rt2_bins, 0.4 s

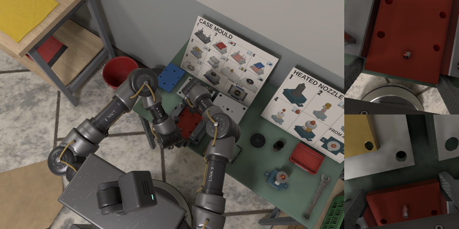R 580 17 27, -3 0 -100, -8 -100 0, 110. L 434 30 26, 42 -3 -91, -8 -100 0, 110. Base. Camera 82 -179 1347, 30 20 -93, 51 -86 -2

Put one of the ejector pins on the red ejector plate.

0 130 128 144 128 128 128 0 125 128 146 128 128 128 0 128 128 128
